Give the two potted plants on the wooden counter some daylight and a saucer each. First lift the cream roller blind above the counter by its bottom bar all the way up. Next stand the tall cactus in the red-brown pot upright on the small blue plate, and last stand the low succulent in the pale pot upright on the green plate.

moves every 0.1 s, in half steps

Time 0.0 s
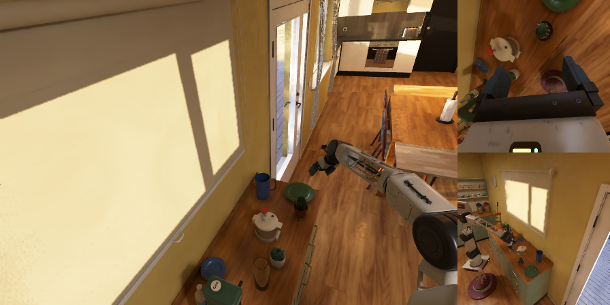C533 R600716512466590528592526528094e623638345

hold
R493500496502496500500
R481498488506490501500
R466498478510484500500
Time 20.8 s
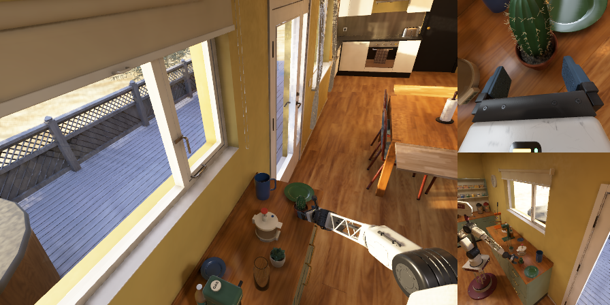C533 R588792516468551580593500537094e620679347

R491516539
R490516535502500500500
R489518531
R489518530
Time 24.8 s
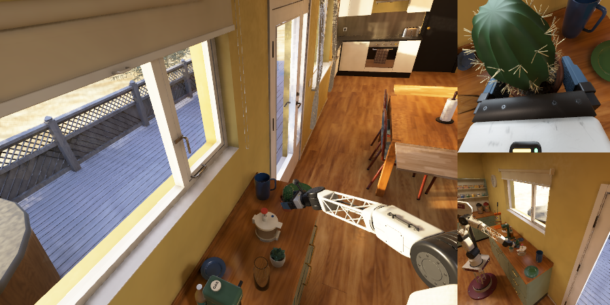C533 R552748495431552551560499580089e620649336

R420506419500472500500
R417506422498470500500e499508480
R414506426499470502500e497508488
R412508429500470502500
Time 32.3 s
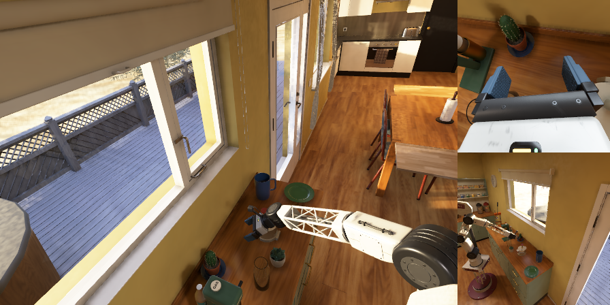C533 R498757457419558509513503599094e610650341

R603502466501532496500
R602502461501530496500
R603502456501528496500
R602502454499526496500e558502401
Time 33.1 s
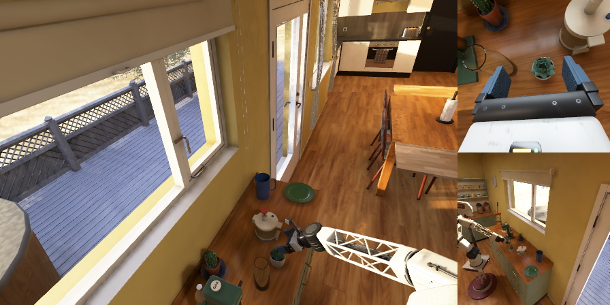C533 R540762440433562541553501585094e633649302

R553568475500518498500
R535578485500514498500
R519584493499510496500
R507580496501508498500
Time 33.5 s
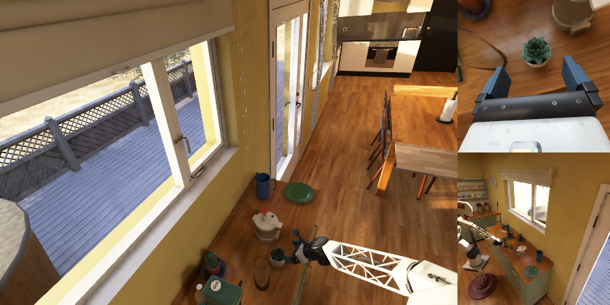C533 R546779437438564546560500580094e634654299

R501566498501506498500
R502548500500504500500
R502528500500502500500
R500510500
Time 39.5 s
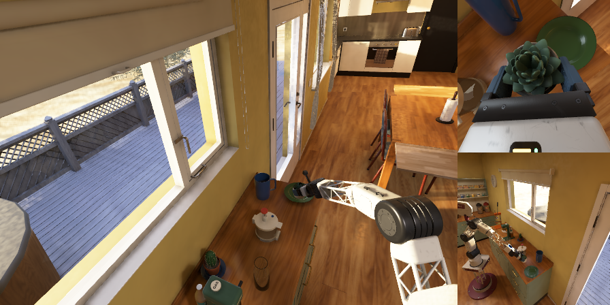C533 R585771544463564568588500548081e618655376

R528504606500510500500
R528506606502508501500
R527512602502508501500
R526524597500508500500
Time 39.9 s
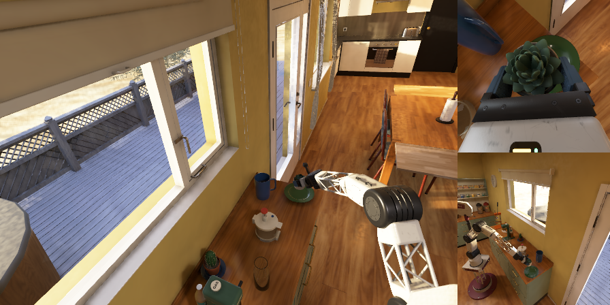C533 R591774566467564570590500543081e618661395

R520544580500508500500
R514564556502506500500
R508574533502504500500
R503574514
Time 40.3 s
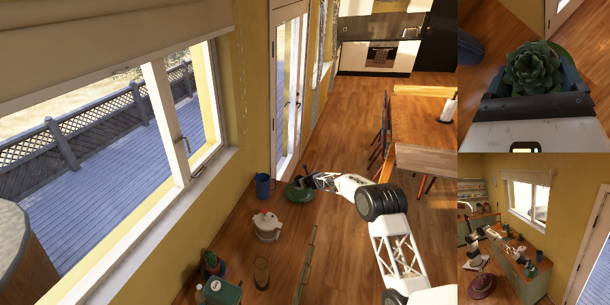C533 R594788577470564571592500539081e618670409

R501562504500502500500
R500544500
R500520498
hold
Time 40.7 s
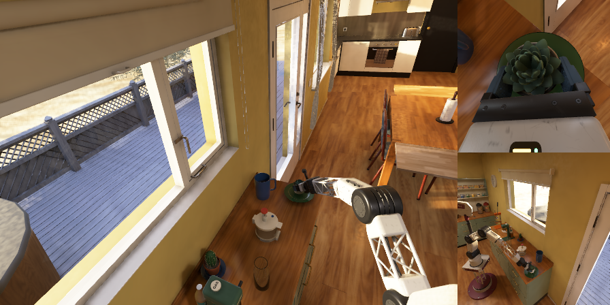C533 R594796577470564571592500539081e617676412

hold
R500500500
hold
hold
hold
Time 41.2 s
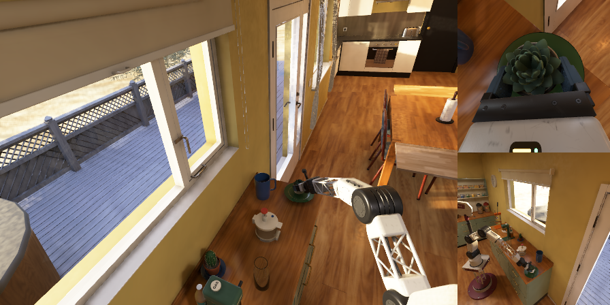C533 R594796577470564571592500539081e617676412

R500502500
R500508500
R498510500
R498510500
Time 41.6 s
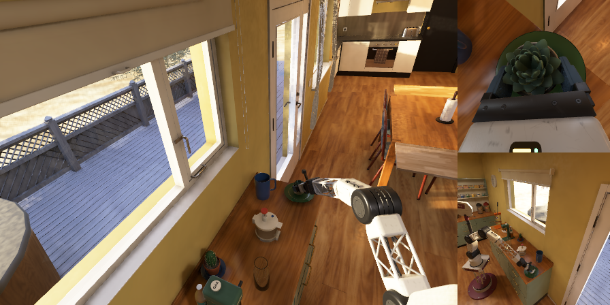C533 R593797577470564571592500539081e617677413

R500510500
R500512500
R500510500
R500510500
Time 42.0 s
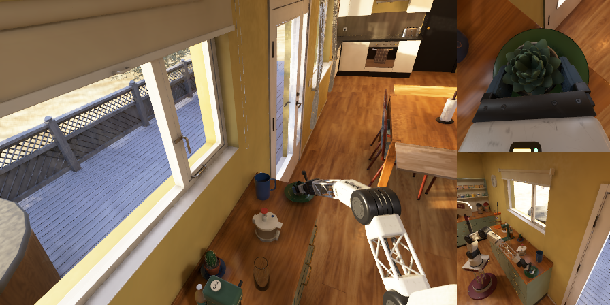C533 R593800577470564571592500539081e617679413

R500510500
R500512500
R500498500
hold
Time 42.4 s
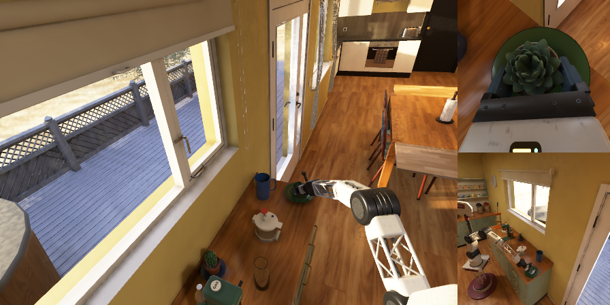C533 R593801577470564571592500539081e617680414

hold
hold
hold
hold
R500500500500500500513
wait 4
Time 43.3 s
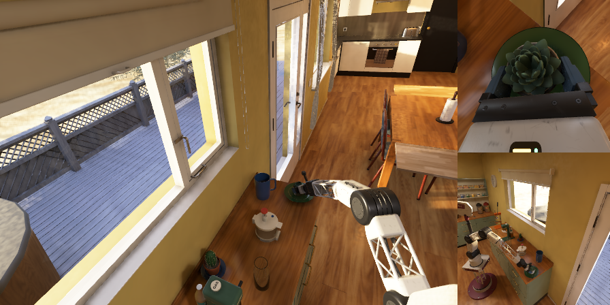C533 R593801577470564571592500539092e617680414

hold
R501500498
R503492489
R509480477
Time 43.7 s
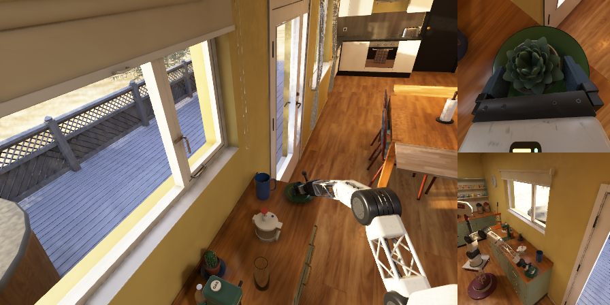C533 R594800576470564571592500539094e617679413

R515470468
R517464461
R521454452
R524442440
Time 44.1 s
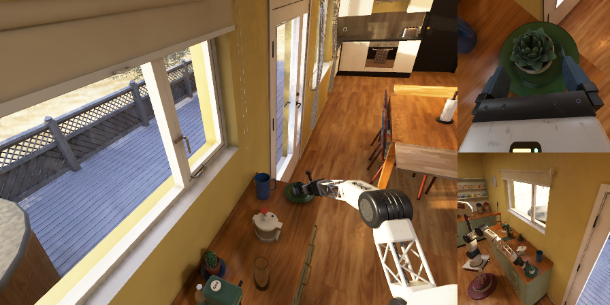C533 R598791566470564571592500539094e619672404

R526428440
R524418445500500500500
R519414452
R516420457
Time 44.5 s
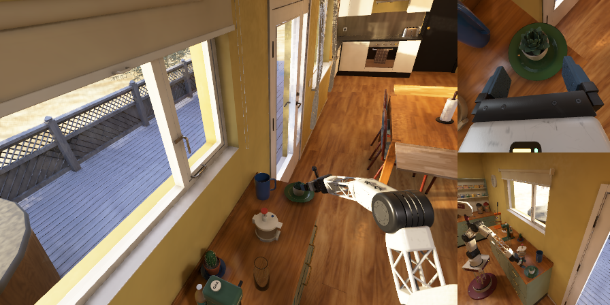C533 R603774555470563571592500539094e622660388

R513434468
R509452477
R505474486
hold
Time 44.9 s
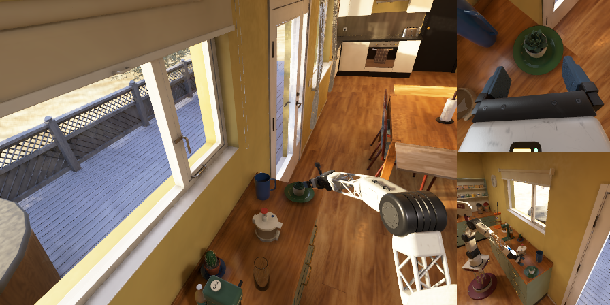C533 R604764550470564571592500539094e622653380

hold
hold
hold
hold
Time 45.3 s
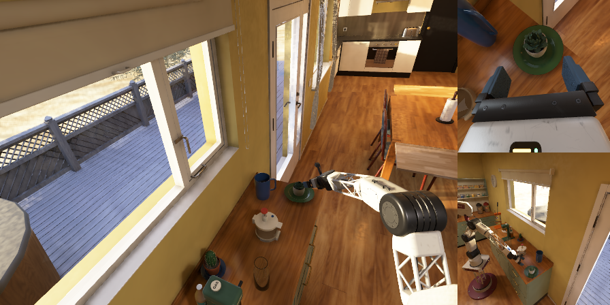C533 R604765550470564571592500539094e622653380

hold
hold
hold
hold
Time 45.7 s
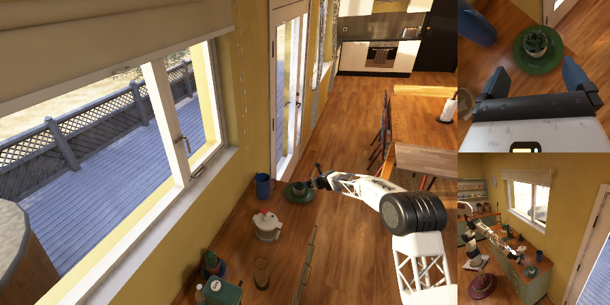C533 R604765550470564571592500539094e622653380

done
